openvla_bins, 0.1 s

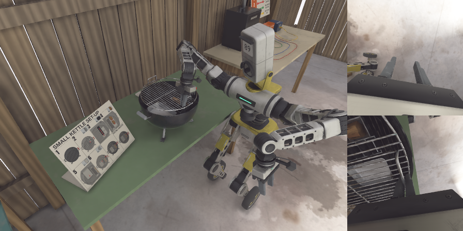R 53 -67 1249, -11 86 49, 69 42 -58, 5. L 361 279 857, 21 88 44, -74 43 -52, 47. Base. Camera 1773, 0 -77 -64

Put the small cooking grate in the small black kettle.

128 128 128 127 126 127 0 128 128 128 128 128 128 110 128 128 128
